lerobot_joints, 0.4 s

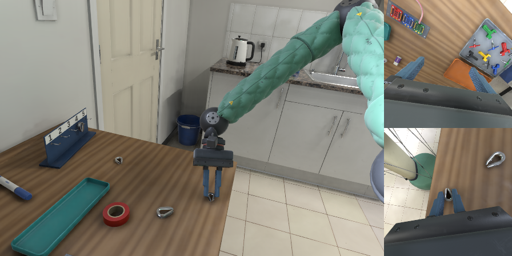R joints 31 122 -66 133 -38 49 -107, 339 -522 20, 2 61 -79, 100 -2 1, 20. L joints 100 24 -85 99 100 -97 76, 734 -45 228, 0 0 -100, 0 100 0, 110. Torso joints 532. Camera 474 6 467, -10 -90 -42, -99 6 10
{"right_j1.pos": 30.6, "right_j2.pos": 121.9, "right_j3.pos": -65.8, "right_j4.pos": 132.6, "right_j5.pos": -37.9, "right_j6.pos": 48.6, "right_j7.pos": -106.5, "right_grip.pos": 18, "left_j1.pos": 99.6, "left_j2.pos": 24.1, "left_j3.pos": -84.8, "left_j4.pos": 99.0, "left_j5.pos": 99.9, "left_j6.pos": -97.4, "left_j7.pos": 76.0, "left_grip.pos": 100, "t1.pos": 531.9}

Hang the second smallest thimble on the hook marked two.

{"right_j1.pos": 34.3, "right_j2.pos": 125.6, "right_j3.pos": -61.1, "right_j4.pos": 133.4, "right_j5.pos": -39.7, "right_j6.pos": 48.7, "right_j7.pos": -110.7, "right_grip.pos": 13, "left_j1.pos": 99.6, "left_j2.pos": 24.1, "left_j3.pos": -84.8, "left_j4.pos": 99.0, "left_j5.pos": 99.9, "left_j6.pos": -97.4, "left_j7.pos": 76.0, "left_grip.pos": 100, "t1.pos": 531.9}
